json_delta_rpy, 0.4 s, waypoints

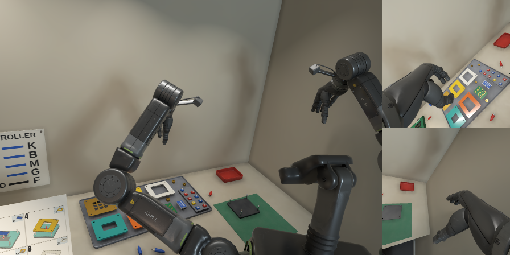R 545 -84 1293, 0 0 -100, 100 -1 0, 96, tips 15 -12 123, 21 106 124, 4 106 125, -13 107 122, -28 104 102. L 431 459 1162, 1 0 -100, -92 -39 -1, 36, tips 15 -21 124, 23 -72 125, 6 -73 124, -10 -40 65, -21 -39 59. Base. Camera -459 280 1599, 92 8 -39, 14 -99 10

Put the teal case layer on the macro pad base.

{"right": {"position": {"x": 0.0, "y": -0.5, "z": 0.0}, "rotation": {"roll": 0.0, "pitch": 0.1, "yaw": 0.0}}, "left": {"position": {"x": -38.3, "y": 81.2, "z": -126.1}, "rotation": {"roll": 0.3, "pitch": -0.1, "yaw": 5.8}, "grip": 0.45, "thumb": {"thumb_x": 0.0, "thumb_y": 3.9, "thumb_z": 0.7}, "index": {"index_x": 0.4, "index_y": -3.1, "index_z": 0.4}, "middle": {"middle_x": 0.0, "middle_y": -3.4, "middle_z": 0.8}, "ring": {"ring_x": -0.5, "ring_y": 0.0, "ring_z": 1.3}, "little": {"little_x": 0.0, "little_y": 0.1, "little_z": 1.2}}, "base": {"forward": 0.1, "left": -0.1, "turn_left": 0.0}}
